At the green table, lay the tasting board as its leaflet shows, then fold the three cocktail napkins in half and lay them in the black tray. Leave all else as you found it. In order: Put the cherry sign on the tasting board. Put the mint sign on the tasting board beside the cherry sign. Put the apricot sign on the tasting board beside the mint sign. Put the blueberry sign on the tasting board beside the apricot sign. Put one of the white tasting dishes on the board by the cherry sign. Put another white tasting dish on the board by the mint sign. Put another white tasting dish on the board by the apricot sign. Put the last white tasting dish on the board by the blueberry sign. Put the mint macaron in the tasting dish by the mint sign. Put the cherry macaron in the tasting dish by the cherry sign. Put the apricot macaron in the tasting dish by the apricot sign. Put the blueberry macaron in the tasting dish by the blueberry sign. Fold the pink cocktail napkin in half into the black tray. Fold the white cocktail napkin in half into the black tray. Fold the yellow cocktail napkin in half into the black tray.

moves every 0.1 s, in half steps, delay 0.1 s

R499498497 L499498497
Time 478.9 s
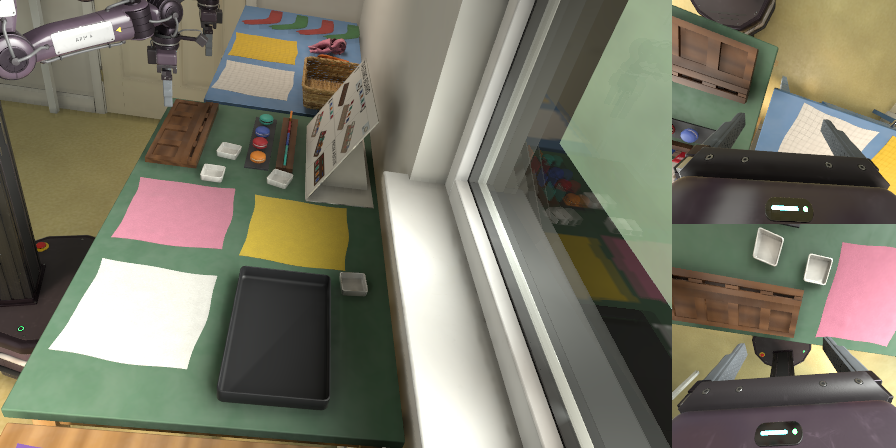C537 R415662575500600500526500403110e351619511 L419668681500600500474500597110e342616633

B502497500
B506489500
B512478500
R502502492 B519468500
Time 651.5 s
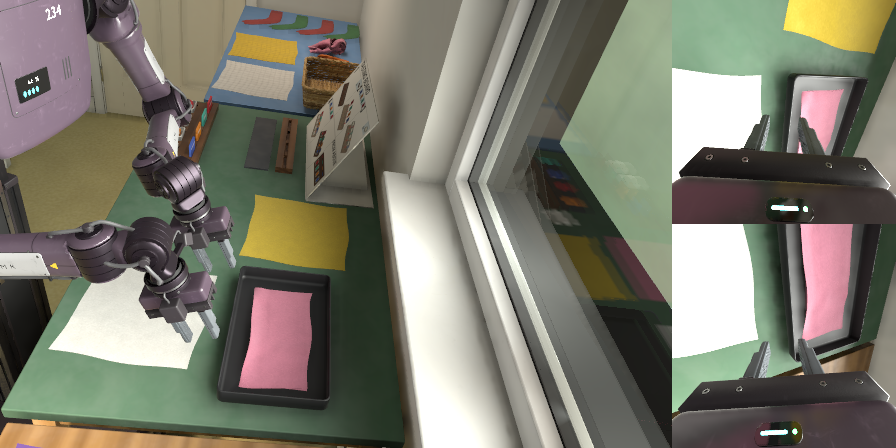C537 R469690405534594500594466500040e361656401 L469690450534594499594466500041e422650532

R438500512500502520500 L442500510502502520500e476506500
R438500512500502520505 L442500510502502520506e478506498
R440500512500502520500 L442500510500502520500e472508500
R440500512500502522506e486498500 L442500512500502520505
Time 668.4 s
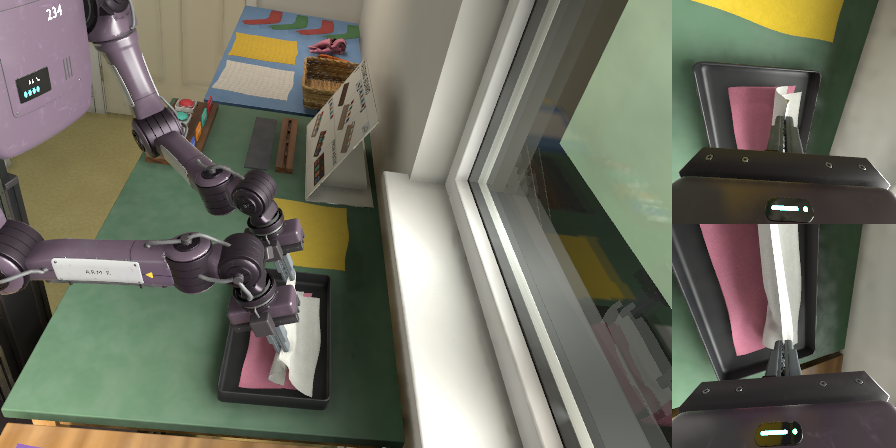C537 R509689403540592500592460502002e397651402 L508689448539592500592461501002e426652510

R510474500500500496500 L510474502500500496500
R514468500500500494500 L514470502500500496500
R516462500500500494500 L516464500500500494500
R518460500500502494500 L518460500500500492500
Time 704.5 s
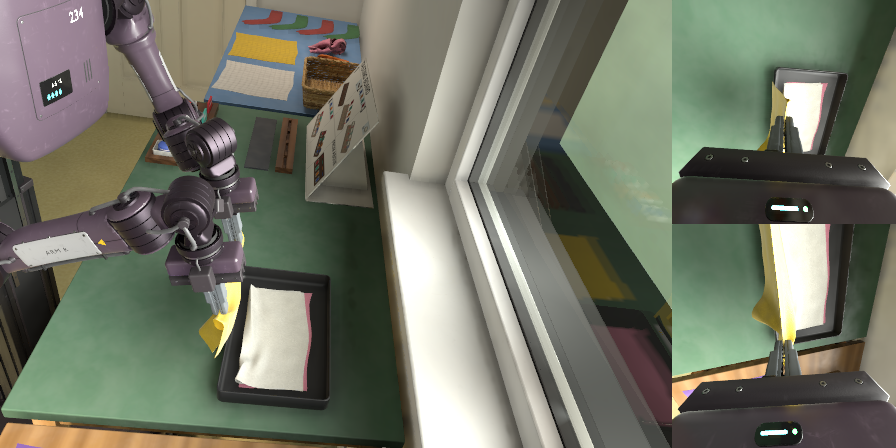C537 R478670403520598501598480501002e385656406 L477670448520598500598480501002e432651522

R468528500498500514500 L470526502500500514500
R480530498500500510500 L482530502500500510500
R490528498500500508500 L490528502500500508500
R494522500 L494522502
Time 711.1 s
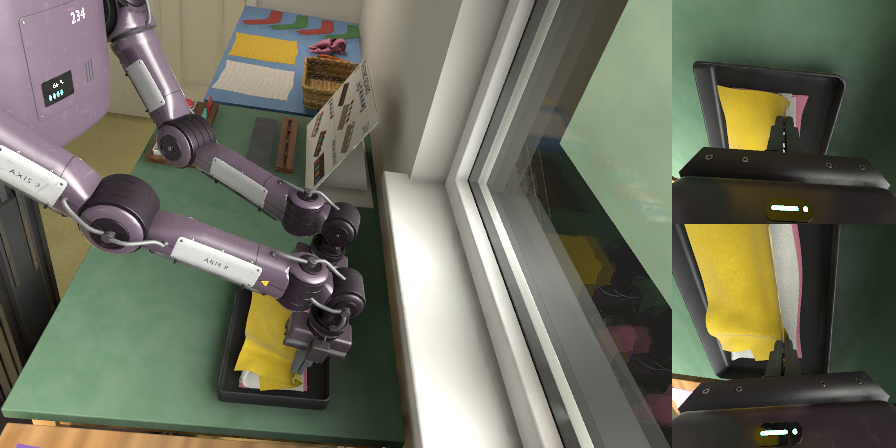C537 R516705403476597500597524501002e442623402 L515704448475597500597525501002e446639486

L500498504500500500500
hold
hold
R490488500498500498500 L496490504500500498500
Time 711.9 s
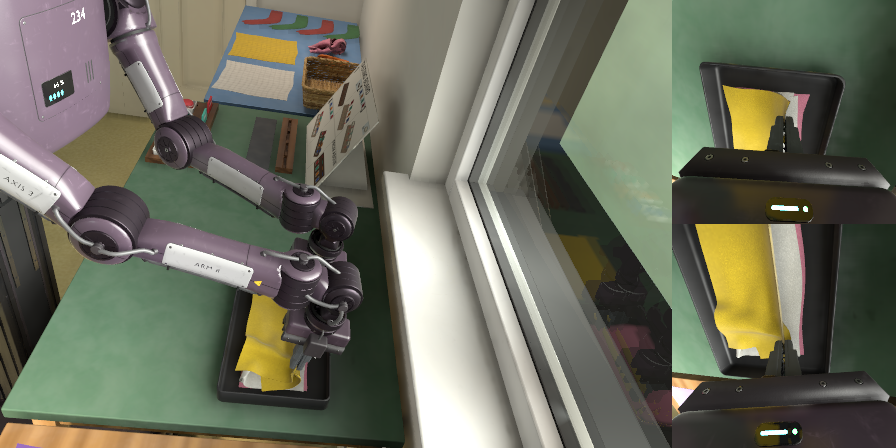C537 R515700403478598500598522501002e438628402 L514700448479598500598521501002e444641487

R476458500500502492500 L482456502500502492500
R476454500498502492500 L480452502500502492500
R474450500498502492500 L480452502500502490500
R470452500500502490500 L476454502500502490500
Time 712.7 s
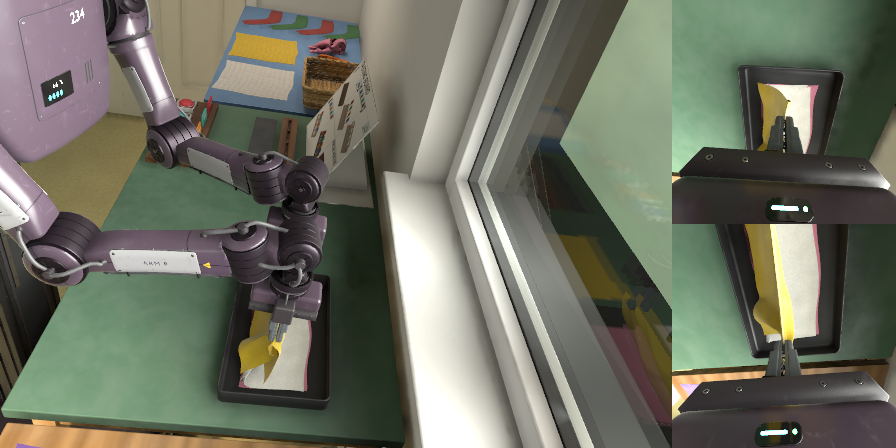C537 R502681403495600500600505496002e416647404 L503681447495600500600505496002e436649499

R446470495498506486500e444528495 L458472497500506486500
R446472495498506486500e446524493 L458472497500506486500
R448472495498506488500e446520495 L458472497500506486500
R448472497500506488500e446518497 L458474497500506486500
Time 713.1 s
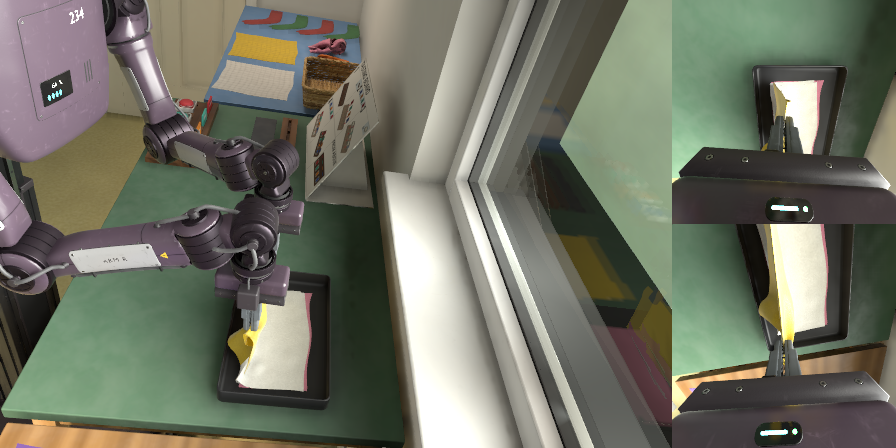C537 R490675402506600499599494492002e402653404 L494675446506600499599494492002e432652507

R446476497498508486500e444516495 L460476497498508488500
R446482497498506488500e444512495 L458482497498506490500
R446488497498504492500 L456488497500504492500
R446496499500504496500 L454496499500504496500
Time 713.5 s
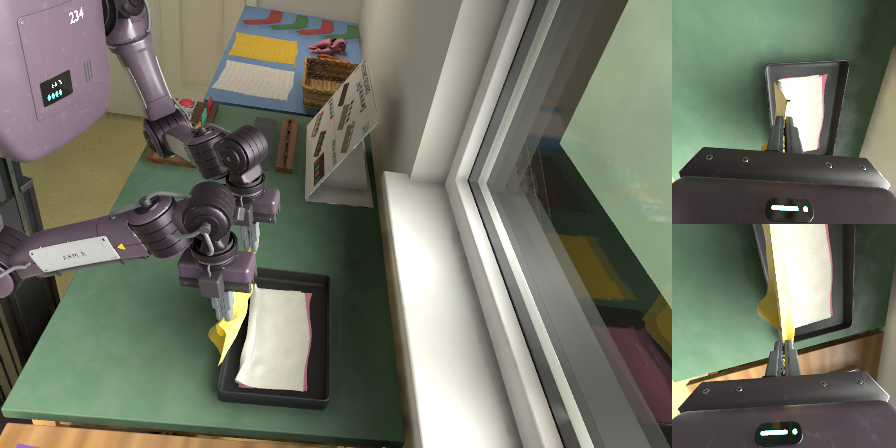C537 R481671401514599498598486488002e392655403 L486671446514599498598486488002e431652512

R446506499500504500500 L454506501500504500500
R452516499500504502500 L458518499500504500500
R460524499500504504500 L466526500502504502500
R474528500500502506500 L478528502502502504500
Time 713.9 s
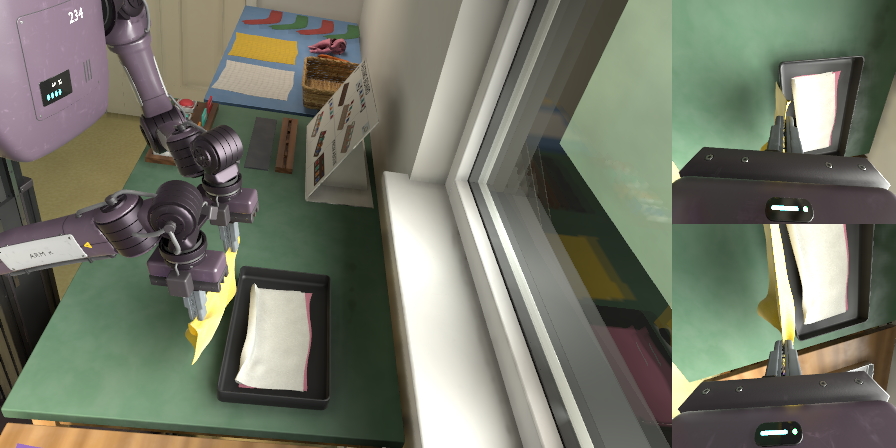C537 R470673401514599498598485485002e381656403 L477674445514599498598485485002e427653517

R486530500500500506500 L488528502500500506500
R494526500500500504500 L494524500500500506500
R498518500500500504500 L498518502502500504500
R500512500 L500512502
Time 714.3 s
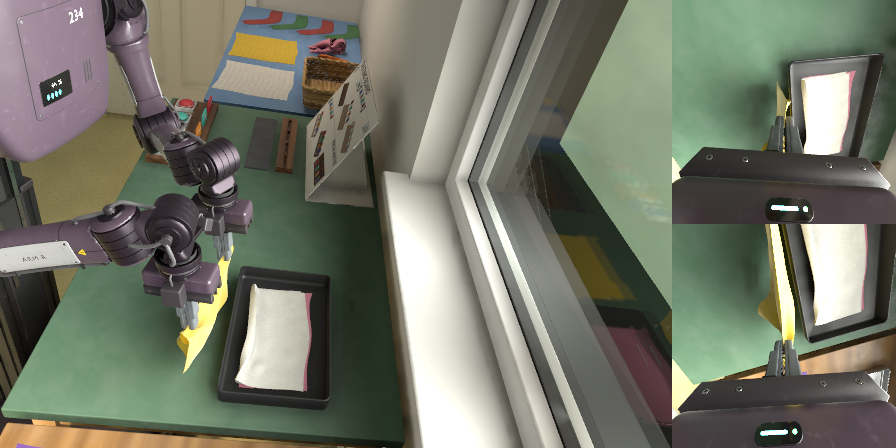C537 R468680401510600499598490485002e377656403 L475680445510600498598490484002e423654517

R504508500 L504508502
R508508500 L508508502500500502500
R510510500500500502500 L512510502
R514512500 L514512502
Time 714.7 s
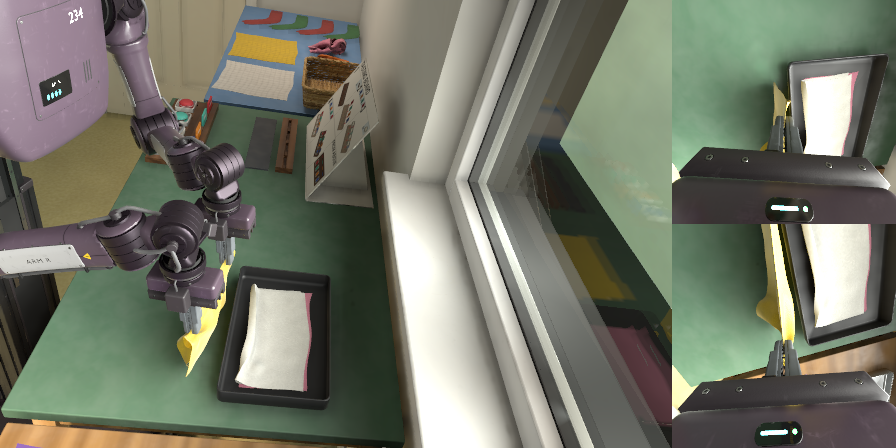C537 R469682401509600499598491485002e378656403 L476682445509600498598491485002e423654516

R518512500500500502500 L518514502502500502500
R522510500500500504500 L522512502502500504500
R524510500500500506500 L524508500500500506500
R524510500500500506500 L526508502500500506500
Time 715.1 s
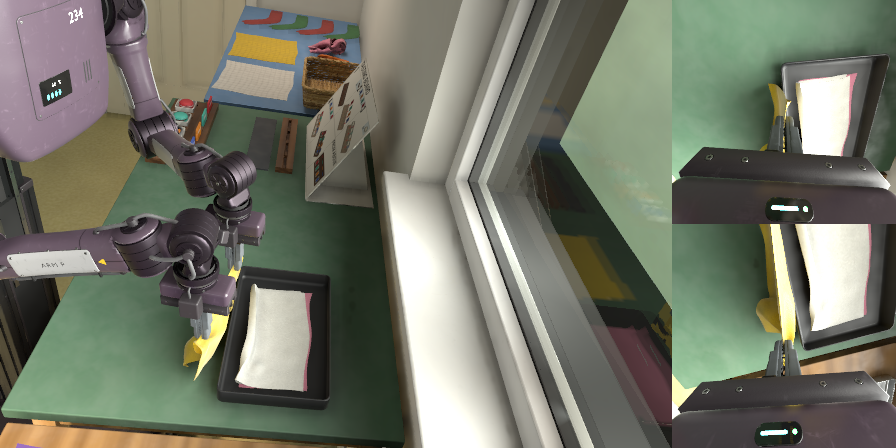C537 R474685401506600499599494485002e383656403 L480685445506600499599494484002e422655513

R524508500500502504500 L524510502502500504500
R524508500500502504500 L524510502502500504500
R524508500500500506500 L524508502502500504500
R524508500 L524508500500500504500
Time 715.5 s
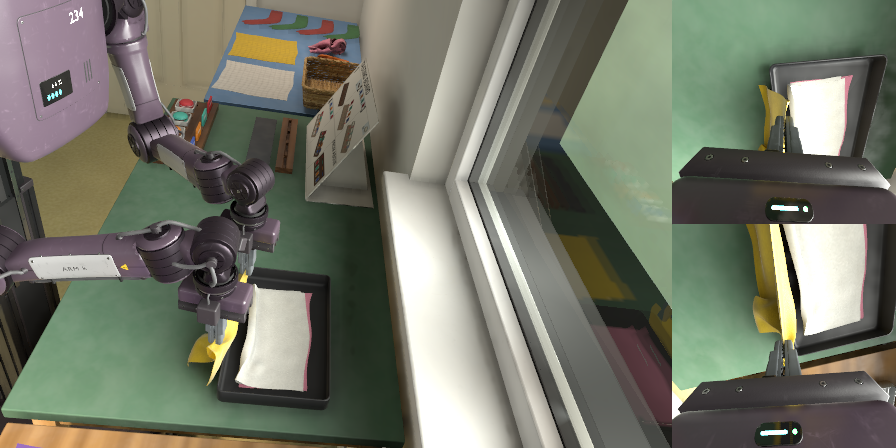C537 R479687401502600500599498484002e390656403 L486687446501600500599498484002e424654508

R524508500500500504500 L526508500500500504500
R524508500502500506500 L524508502502500504500
R524510500502500506500 L524508502502500506500
R524510500500500504500 L524510502502500506500
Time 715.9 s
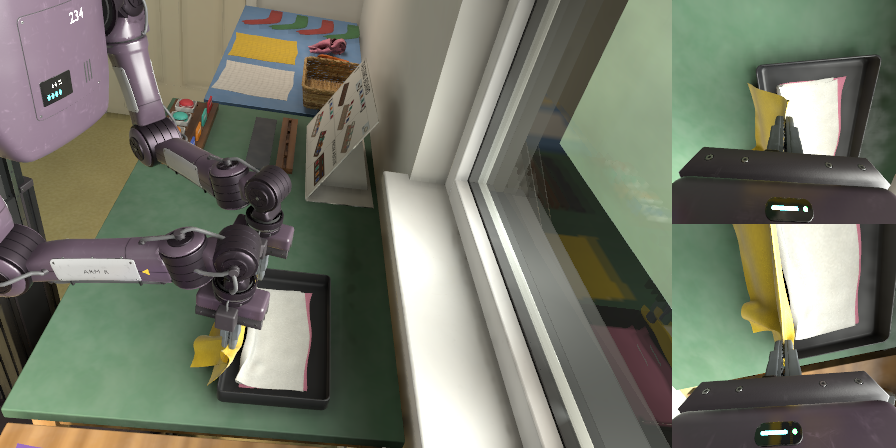C537 R485689401497600501599503485002e397654403 L492689446498600500599502485002e426653503

R524510500500500506500 L524510500500500506500
R522510500500500506500 L524510502500500504500
R522510500500500506500 L524510502502500504500
R524510500500500506500 L522512502502500506500
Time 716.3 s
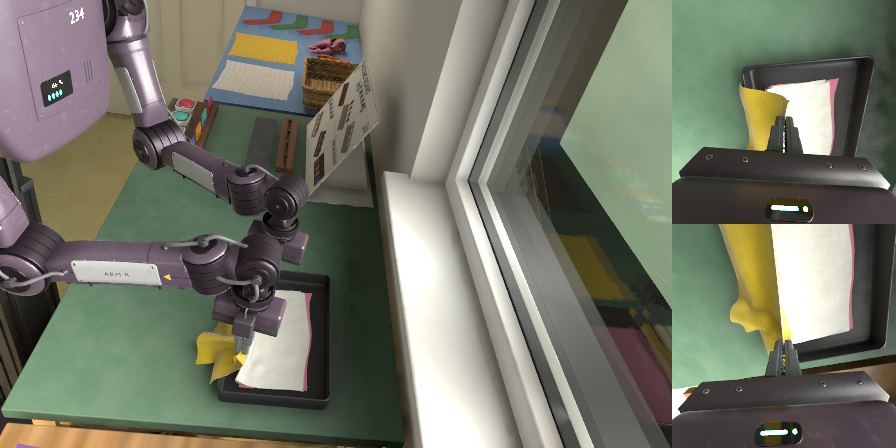C537 R491692402493600501599507485002e404652403 L498692446493600501599507484002e430651498

R524510500500500506500 L524512502502500506500
R522512500500500506500 L524512500502500506500
R522512498502500504500 L522510502500500506500
R522512498502502504500 L520512502500500506500
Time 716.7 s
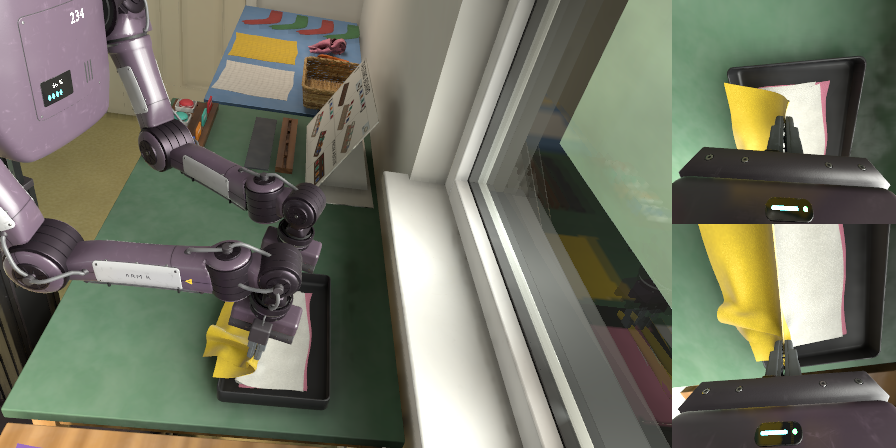C537 R497695402487599502598513485002e413648403 L504695446487599502598513485002e435648493

R520514500500502506500 L520514502502500506500
R520514500500500506500 L522514502502500506500
R522514500500500506500 L522514502502500506500
R522514500500500506500 L522514502502500506500
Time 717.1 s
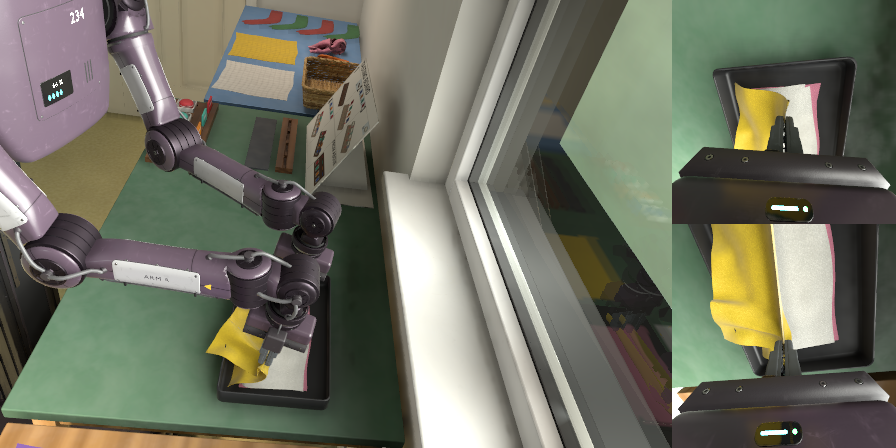C537 R502698402483599503597517485002e419645403 L508698446483598502597518485002e439645490

R520514500500500506500 L522514502502500504500
R518514500500500506500 L520514502500500504500
R516512498500500504500 L516512502500500504500
R514510498500500504500 L514510502500500504500
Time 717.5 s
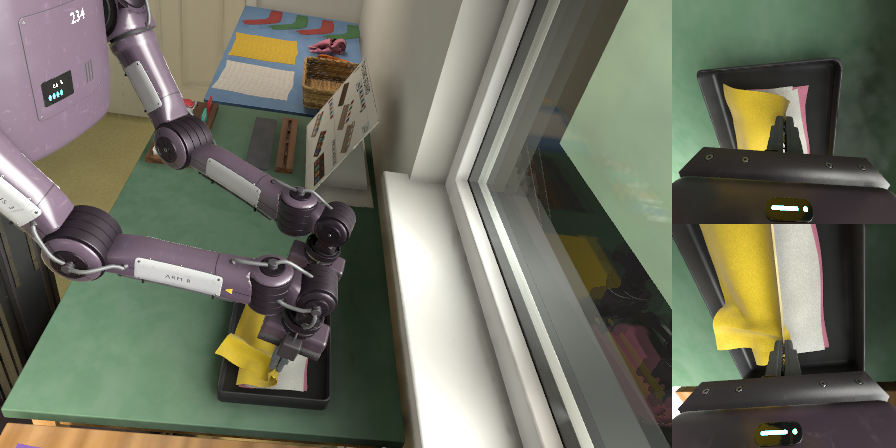C537 R506702402478598503596522485002e427640402 L513702446478598503596522485002e445641486

R512508500 L512508502502500504500
R508506500500500502500 L508506502
R504504500 L504504502
L500502504500502500500
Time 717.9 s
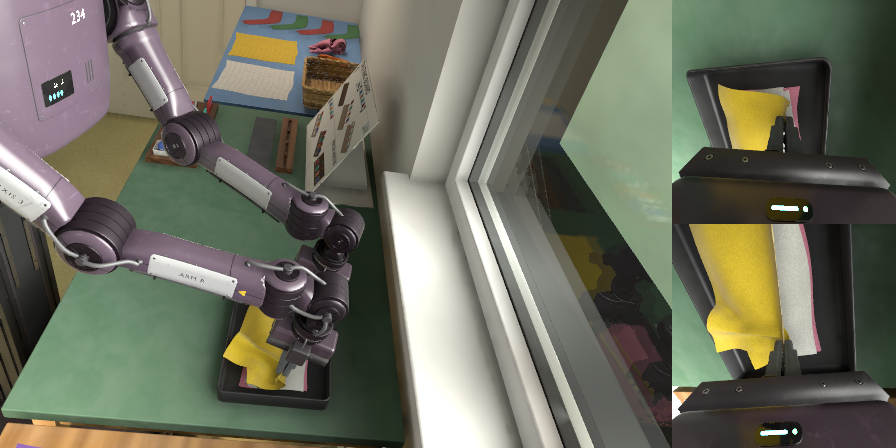C537 R509704402476597504596525485002e432634402 L516704446476597504596524485002e449637484

hold
R496498500 L498496502500500500500
hold
L498498502
hold
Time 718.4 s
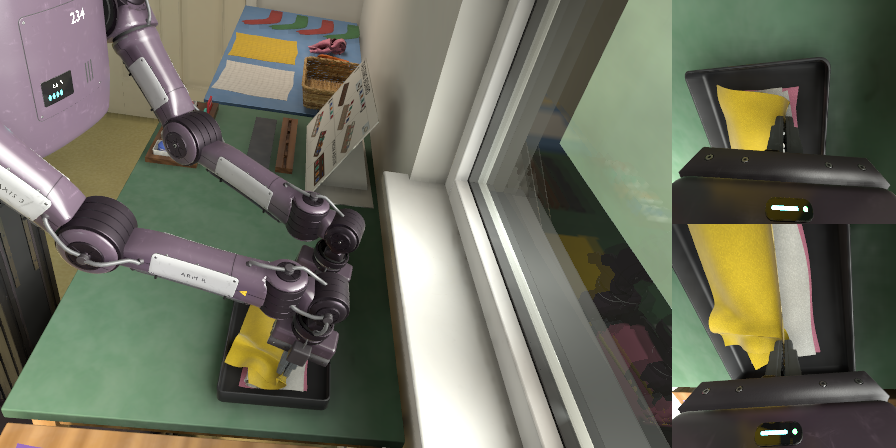C537 R510704402476597504596524485002e433634402 L516704446476597504596525485002e450636484

R496498500500500500514 L498498502500500500514
hold
hold
hold
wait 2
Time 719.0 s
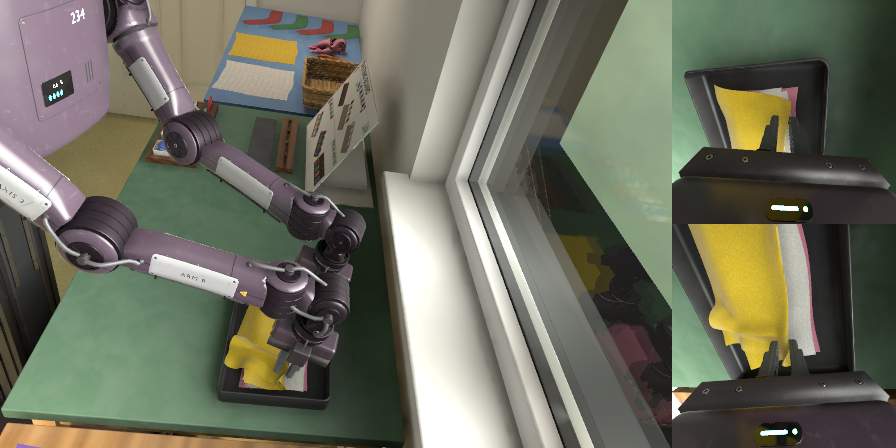C537 R510705402476597504596524485016e433634402 L517705446476597503596525485016e450636484

hold
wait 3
R498494500 L498494502
R502488500500500498500 L502488502500500498500
R506482500498500496500 L506482500500500494500
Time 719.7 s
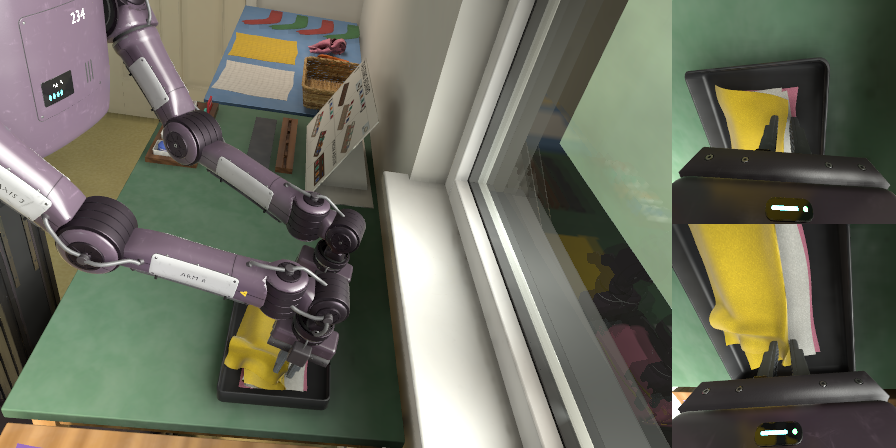C537 R510704402476597504596524485016e433634402 L517704446476597504596525485016e450636484

R506478500498500494500 L508478500500500494500
R508474498500500494500 L510476500498500494500
R510474498500500494500 L512472500498500492500
R510470500498500490500 L510474502500500492500
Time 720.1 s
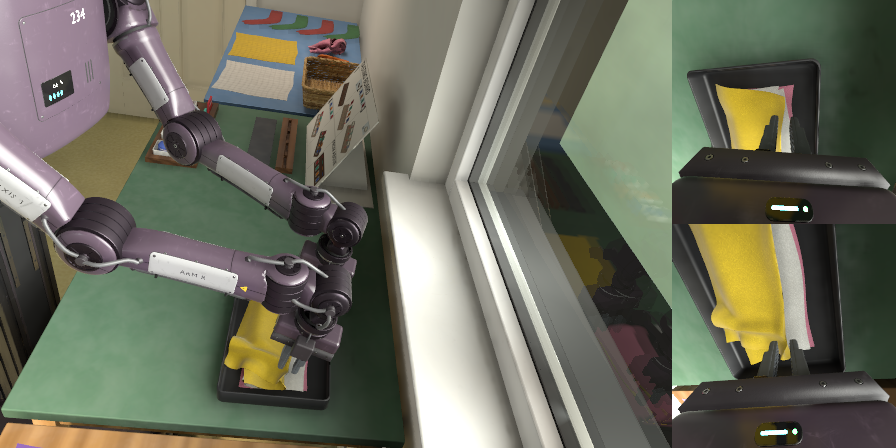C537 R512700401479598503597521485016e433634402 L519700445480598503597521485016e449637485

R500462502496500482500 L502478502500500492500
R486462502496498480503 L494480502498500490500
R478470500498490484500 L490478502498500490500
R478480500498482490505 L492476504498500490500
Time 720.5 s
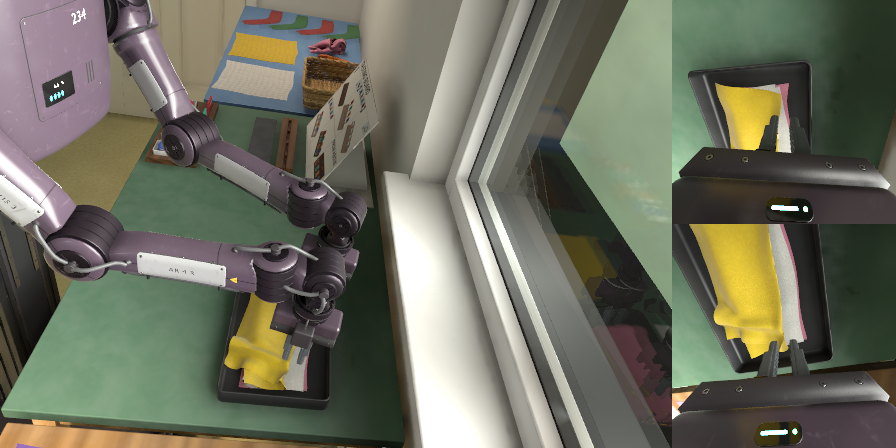C537 R513693401491600501598509485016e426640402 L520695446486599502598514484016e447639487

R482490500500478494500 L492480504498500488500
R484496498500474496507 L488482506498498488503
R482498498500472498500 L482484508498498490500
R480498498500472498503 L478486510498496490506
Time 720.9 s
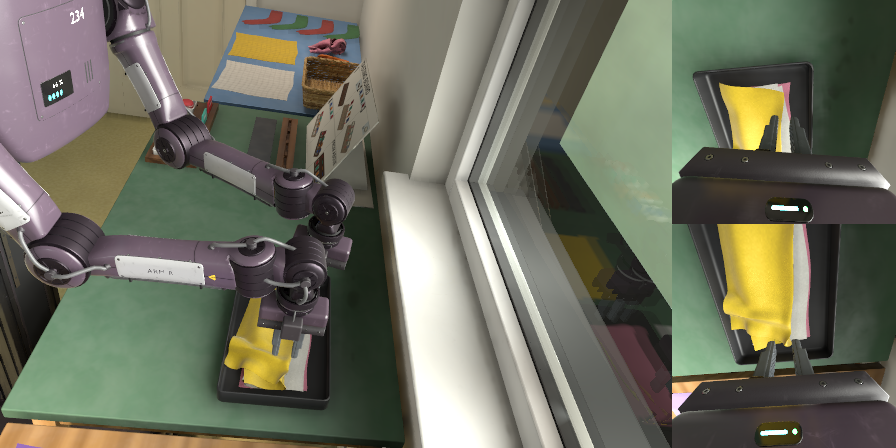C537 R509690401497600500600503501023e420645402 L518691446495600501599505485016e443644491

R478500498502472498500 L474488510498496492500
R478500496502472498503 L472490510500496492504
R480498498500472498500 L474492510500496492500
R482498498500472498500 L476492512498496492500
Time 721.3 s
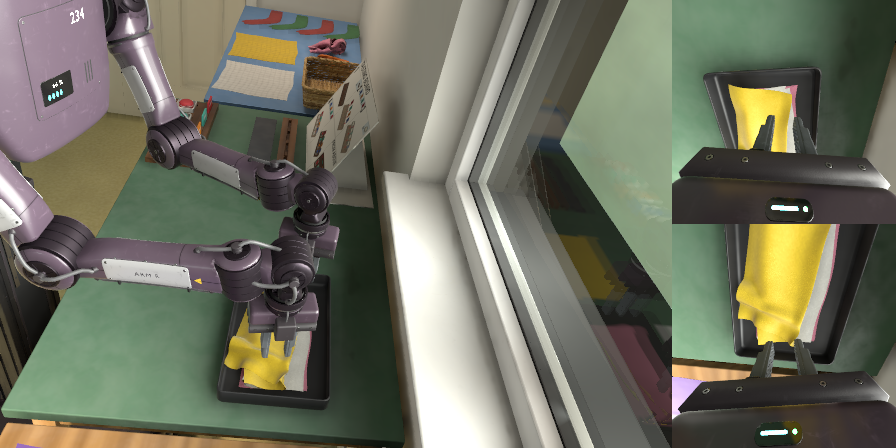C537 R504690400499600500597501525029e415648403 L513688448503600500599497488026e436649497

R480500498500474500500 L476492512498496492500
R482498498500478498504 L478494510500496492504
R484498498500480498500 L480494508500498494500e496504520
R488498500500484500500 L484494506500498496500
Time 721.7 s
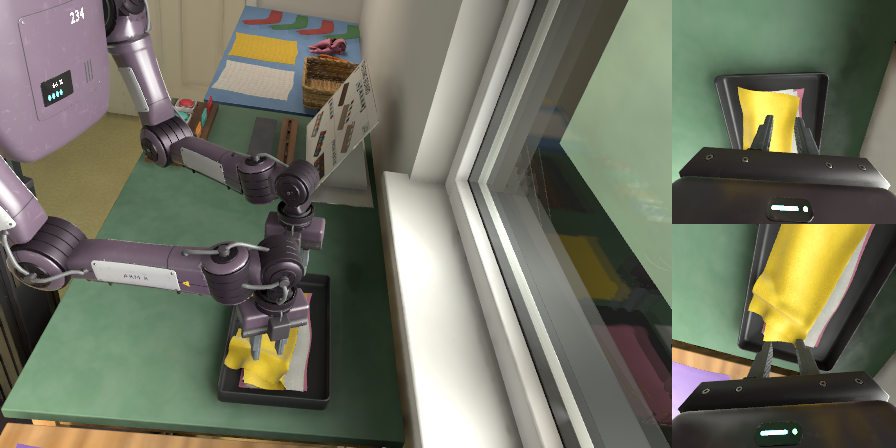C537 R500690399500600500590500543033e411649404 L508687451509600499599491491030e432651503

hold
R498500500
hold
hold
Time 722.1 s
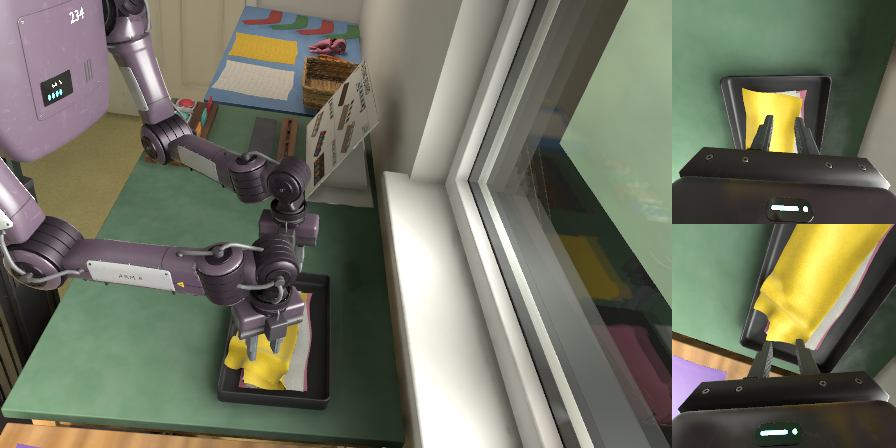C537 R500690399500600500588500548033e411649405 L507686451510599499599490492030e432651504

R496506500500498498500
R494518500500496498496
R494526498500496498500
R494530496500494500493
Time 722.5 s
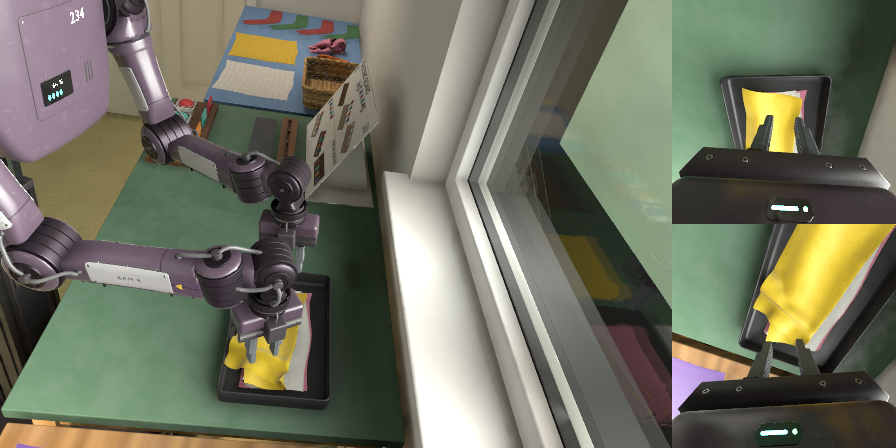C537 R499693399500600500587500549033e410650404 L507686451510599499599490492030e432651504

R494534498502494500500
R494538498502494498500
R496536498
R496530500
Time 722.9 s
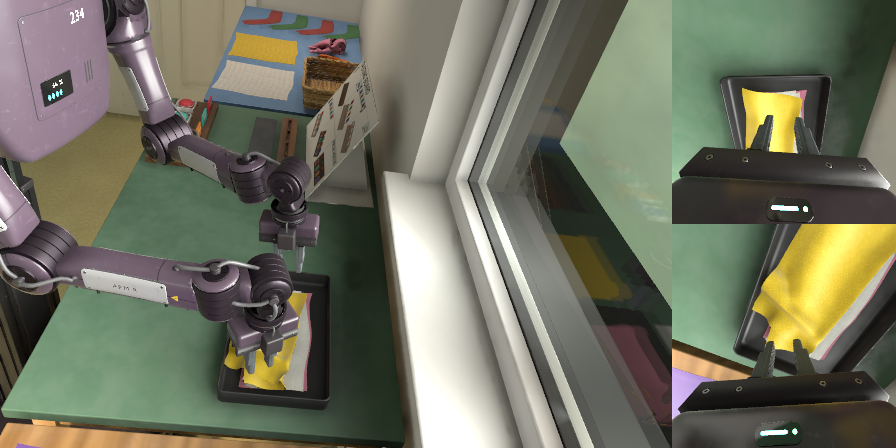C537 R498700399501600501585499553026e409650402 L507686451510599499599490492030e432651504

R498524500
R498518500
R498512502
R498510502
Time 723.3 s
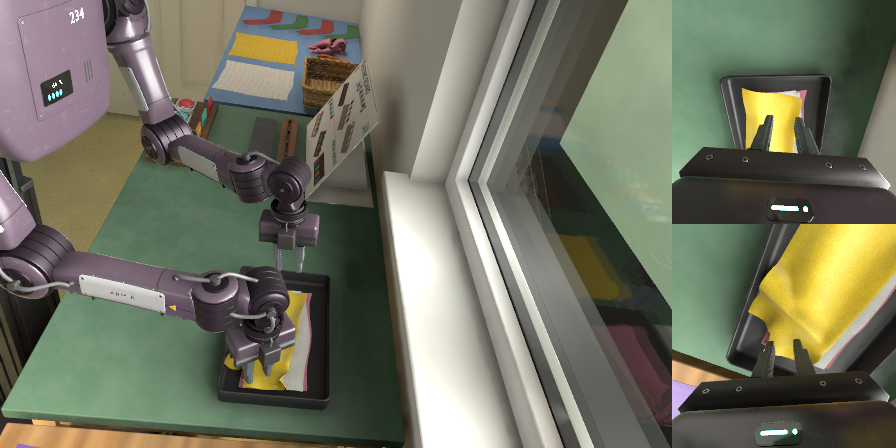C537 R498706398501600501585499553026e408651401 L507686451510599499599490492030e432651504

R498508500
R498506500
hold
hold
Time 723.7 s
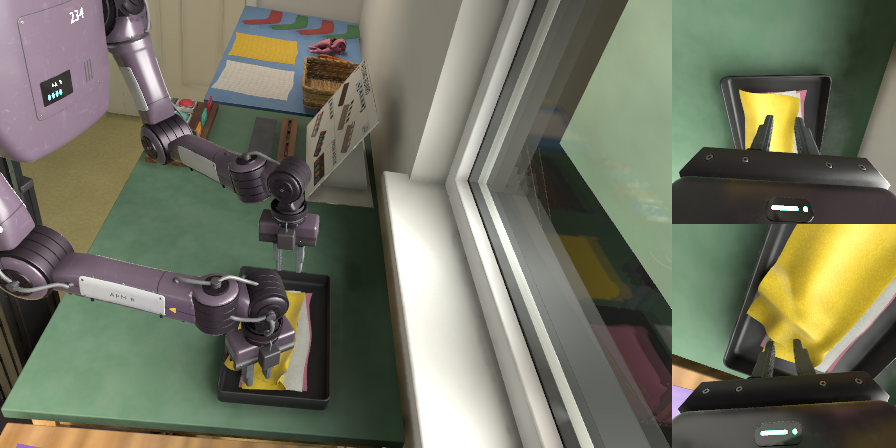C537 R498708398501600501585498553026e408651400 L507686451510599499599490492030e432651504

hold
R498504500500500500504
hold
R498504502500502500507
R500504500500508500500
R500504500500514500507
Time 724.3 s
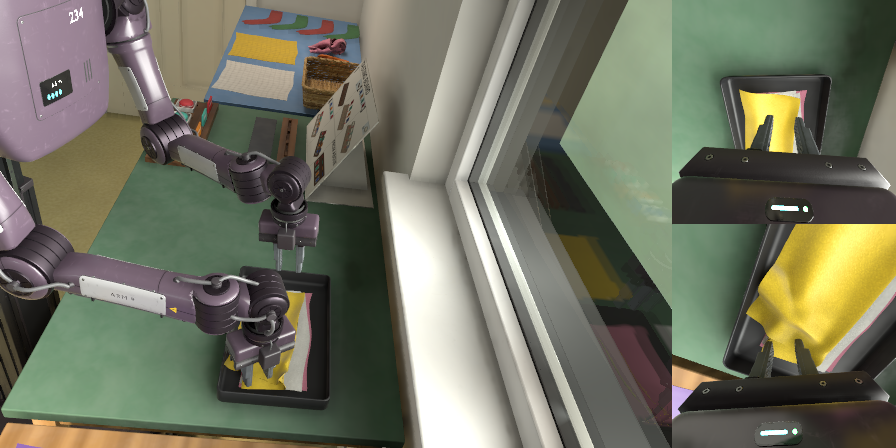C537 R499708399501600501586499551033e409650400 L507686451510599499599490492030e432651504

R500502500500516500500
R500502500500516500504
R502504500500516500500
R502502500500514500504
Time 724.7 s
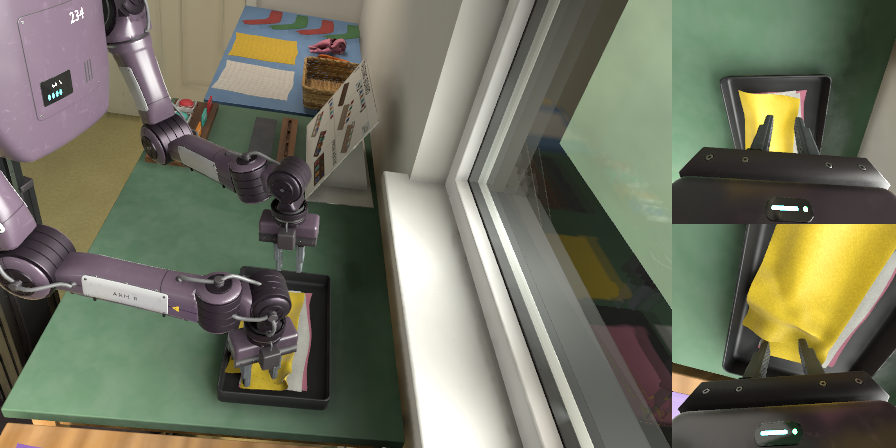C537 R499708398501600501591499542041e409650400 L507686451510599499599490492030e432651504

R502502500500512500500
R502502500500512500504
R502502500500512498500
R502502500500510498504
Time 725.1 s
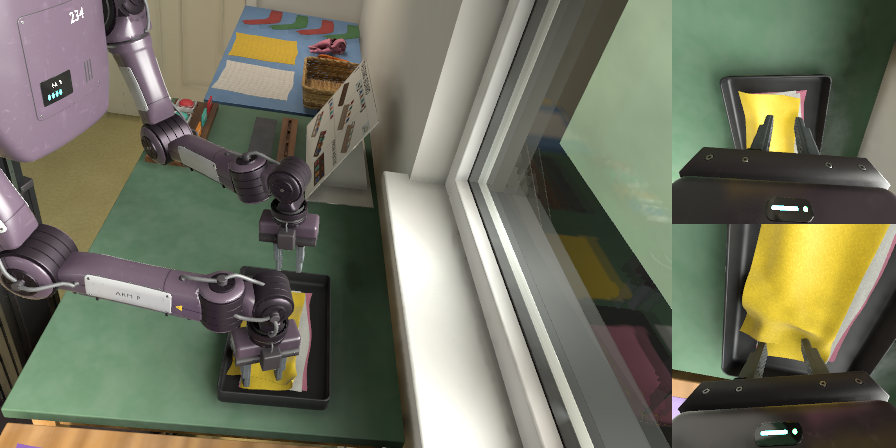C537 R501708398501600500595499532049e410650400 L507686451510599499599490492030e432651504

R502502500500508500500
R502504500500508500505
R502502502500508500500
R502502500500508500504
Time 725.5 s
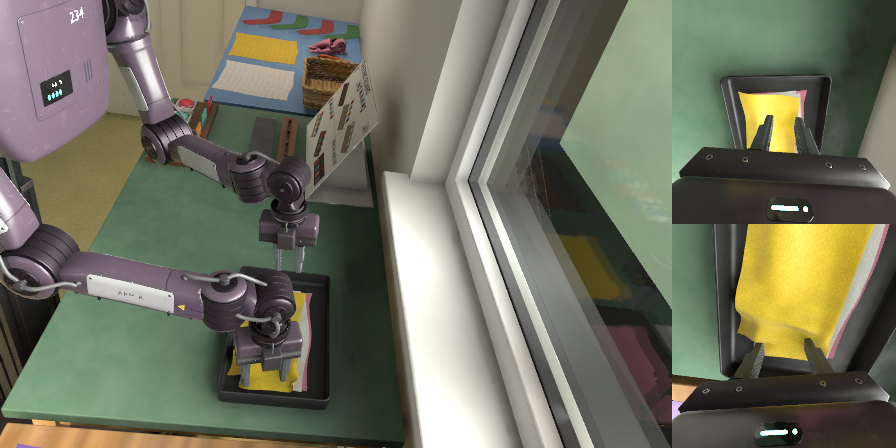C537 R502708398501600500596499527058e411649400 L507686451510599499599490492030e432651504

R504502500500508498500
R502502500500508498500
R502502502500506500500
R504502502500506500500
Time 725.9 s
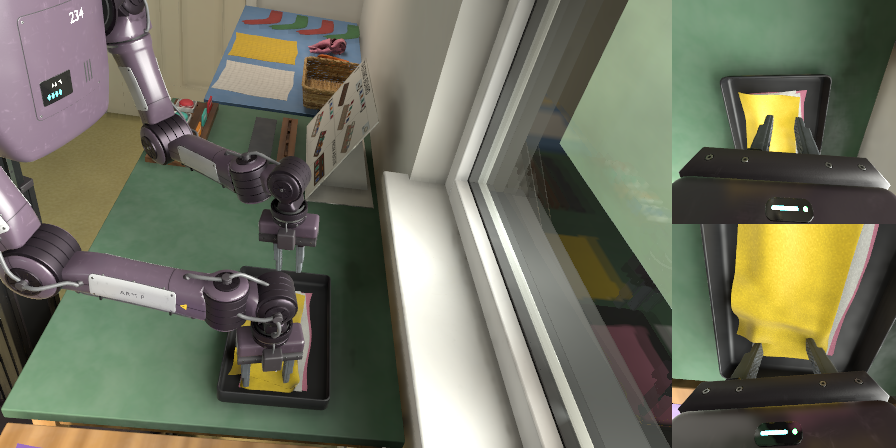C537 R502708398501600500598499521062e411649400 L507686451510599499599490492030e432651504

hold
R500502502500500498497
R500502502500500498509
hold
hold
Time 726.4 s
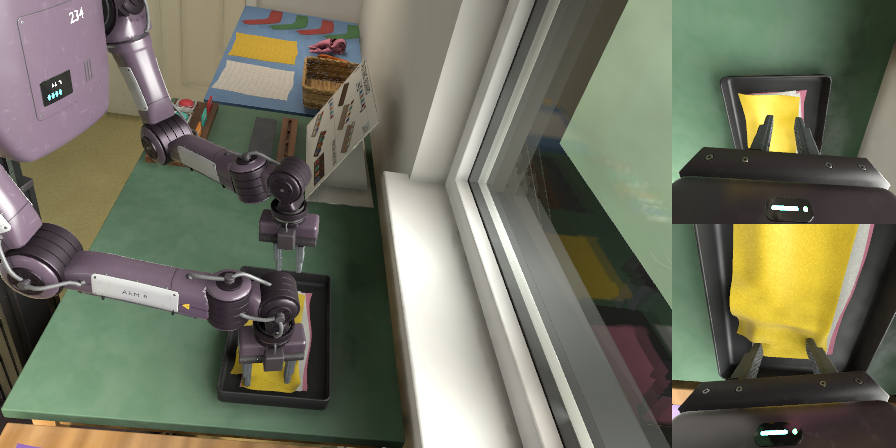C537 R503708398501600500598499520062e412649400 L507686451510599499599490492030e432651504

hold
hold
hold
R498502500500500498504
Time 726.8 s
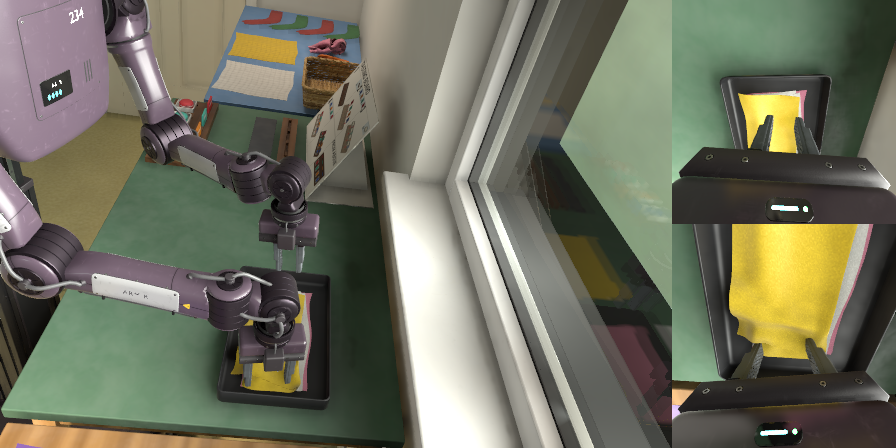C537 R503708398501600500598499519061e412649400 L507686451510599499599490492030e432651504

R498502500500500500508
R498502500500502500500
R500502500500506500504
R502502500500506498500
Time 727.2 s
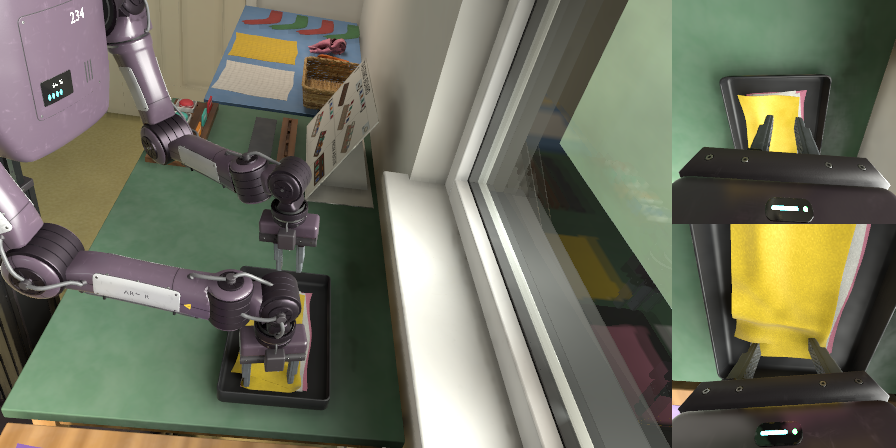C537 R503708398501600500598499518072e413649400 L507686451510599499599490492030e432651504

R502502500500506498504
R502502500500506500500
R502502500500506500504
R502502500500506500500
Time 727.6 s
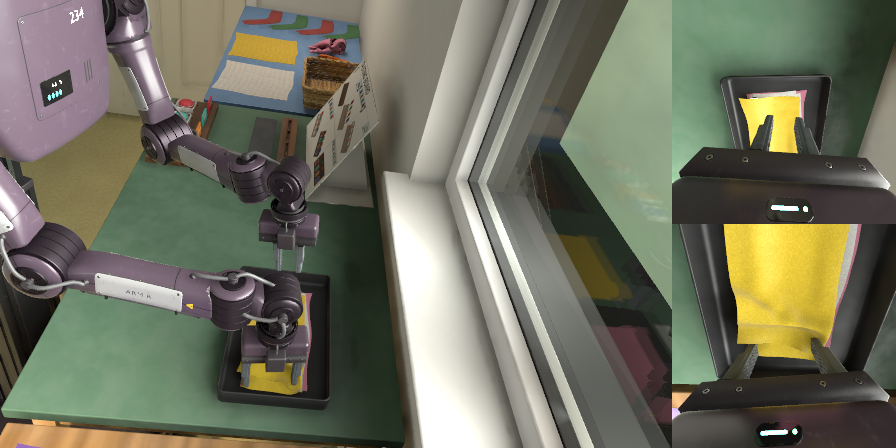C537 R505708397501600500599499513080e414648400 L507686451510599499599490492030e432651504

R502502500500506500500
R502502500
R502502500500504498500
R502502500
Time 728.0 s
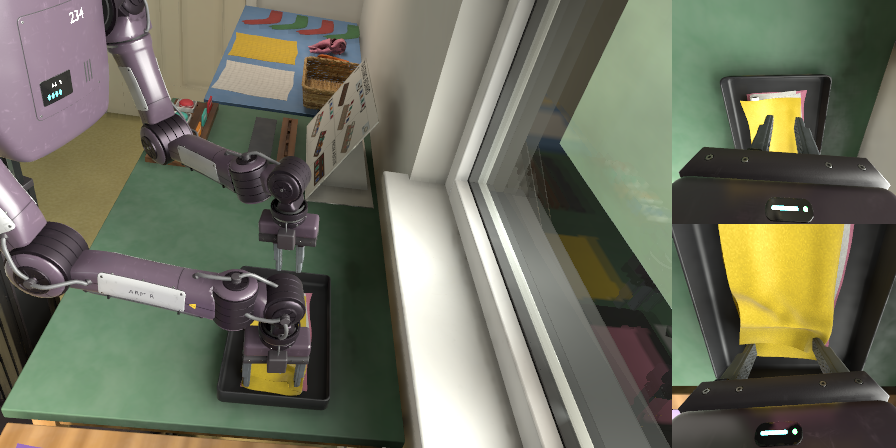C537 R505708397500600500599500510080e415647399 L507686451510599499599490492030e432651504

hold
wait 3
R500496500
R500490500
R498484502
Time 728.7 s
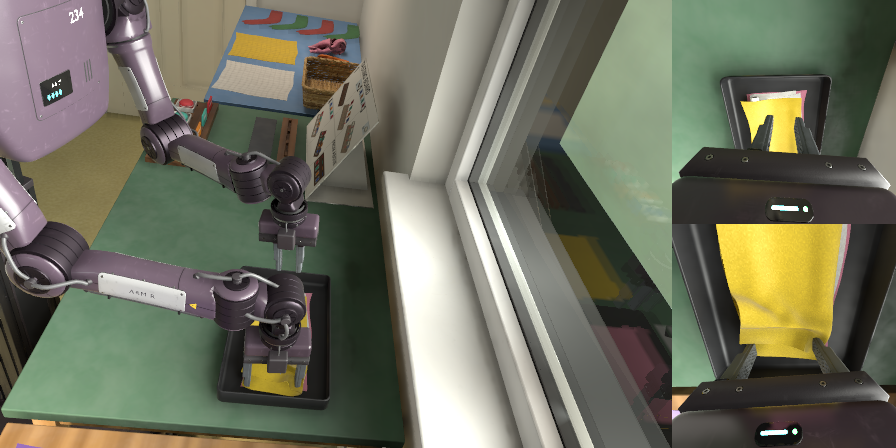C537 R506707397500600500600500509080e415647400 L507686451510599499599490492030e432651504

R496478502500500500496
R496474502 L496498502
R494474504500502500492
R492476506500504500500
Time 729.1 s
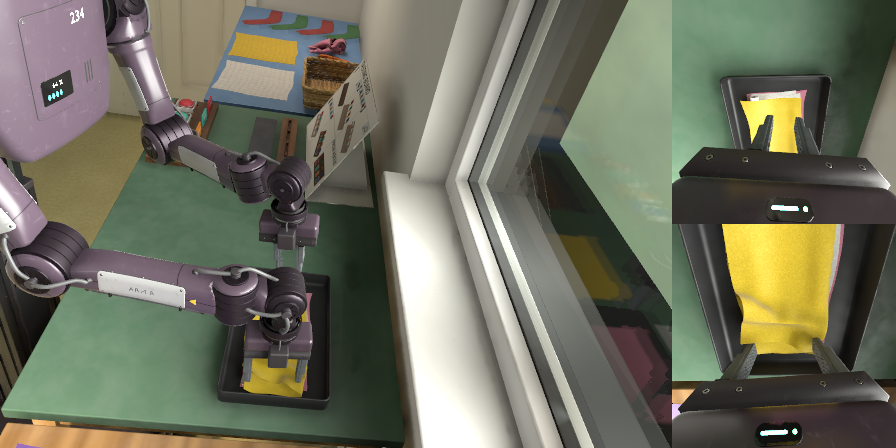C537 R505703397501600500600499509080e414648400 L507686451510599499599490492030e432652504

R490478508500504502500
R490478510500504500500
R490480508500504500500
R490486506500502500492
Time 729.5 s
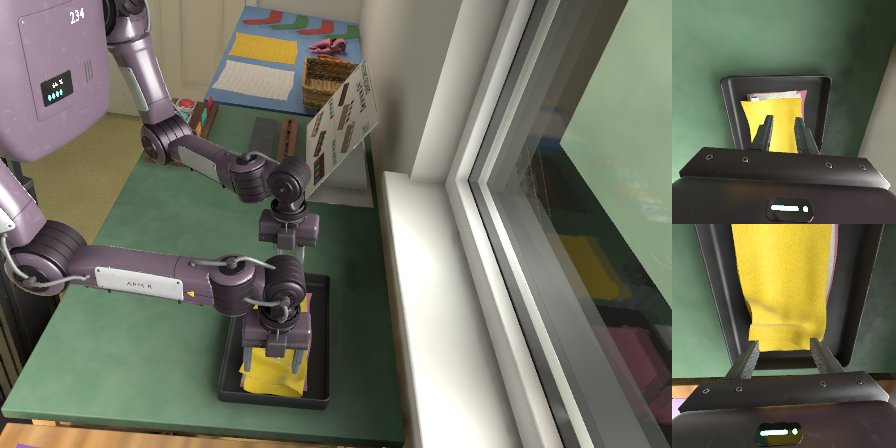C537 R504698399500600500600500506072e413649402 L507686451510599499599490492030e432652504

R492490506500502500500
R496494504500502500492
hold
R498498500500500500494
